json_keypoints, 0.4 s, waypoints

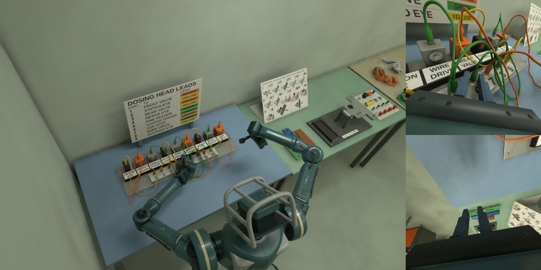R 491 -309 209, 6 -42 -91, 99 12 1, 20. L 627 56 54, 75 -52 -41, -57 -83 0, 20. Base. Camera -259 411 1451, 57 -27 -77, -35 -93 7
{"right": {"points": [484.0, -258.8, 318.3, 471.0, -311.1, 209.2, 510.5, -306.5, 209.5]}, "left": {"points": [536.6, 117.7, 103.6, 615.4, 39.3, 54.4, 638.1, 72.3, 54.2]}, "base": [0.0, 0.0, 0.000]}

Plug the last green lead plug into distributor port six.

{"right": {"points": [484.1, -258.8, 318.5, 470.4, -310.9, 209.4, 510.0, -306.4, 209.6]}, "left": {"points": [524.7, 127.2, 114.9, 603.2, 49.2, 64.4, 625.8, 82.3, 64.3]}, "base": [0.4, 0.2, 0.000]}
